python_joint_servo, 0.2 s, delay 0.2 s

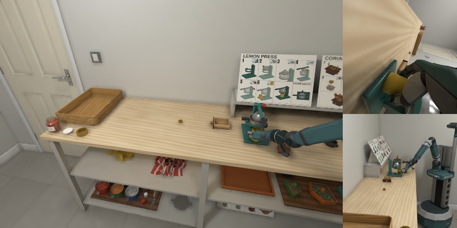R joints 0 16 122 -23 -72, 657 -33 50, 64 -58 -50, 65 76 -3, 46, tips 15 17 124, 21 79 125, 4 78 125. Torso joints 468. Base. Camera 118 762 725, 76 -37 -53, -46 -89 -3
arm.servo_j([0.009, 0.275, 2.123, -0.396, -1.265])
arm.gripper.move(0.046)
arm.move_thumb(0.015, 0.017, 0.124)
arm.move_index(0.021, 0.079, 0.125)
arm.move_middle(0.004, 0.078, 0.125)
torso.move(0.468)
base.move(0.000, 0.000, 0.000)

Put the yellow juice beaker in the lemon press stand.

arm.servo_j([0.044, 0.352, 2.022, -0.370, -1.263])
arm.gripper.move(0.031)
arm.move_thumb(0.017, 0.047, 0.116)
arm.move_index(0.020, 0.059, 0.121)
arm.move_middle(0.004, 0.066, 0.123)
base.move(0.000, 0.000, 0.001)
